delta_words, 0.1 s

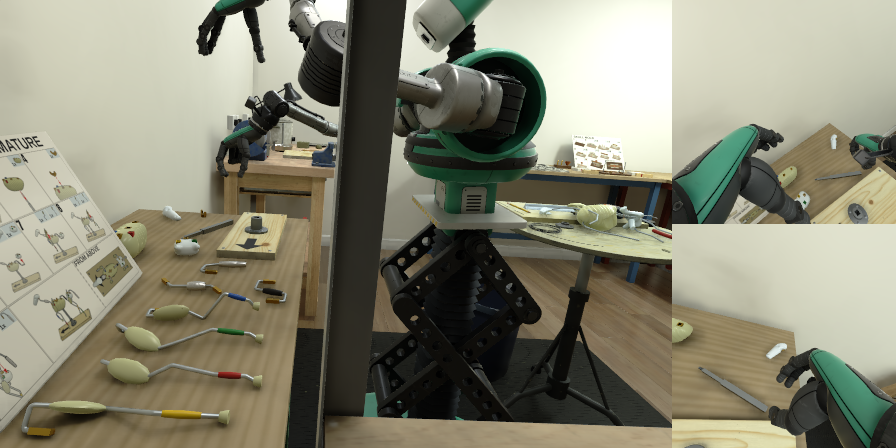R -274 191 1171, -3 97 -25, -95 5 32, 34, tips 15 21 124, 24 70 126, 6 71 125, -10 40 67, -21 39 60. L -225 -98 975, -6 97 22, 99 9 -11, 96, tips 15 12 123, 21 -106 124, 4 -106 125, -13 -107 122, -28 -104 102. Base. Camera 1190, 2 26 96, 100 -7 0

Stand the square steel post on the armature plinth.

R left 14 down 39 near 32 tipaway 6 cw 2 tipright 1 close 5t500502500i500500499m500499500r500501499l500501500 L right 0 B500500500
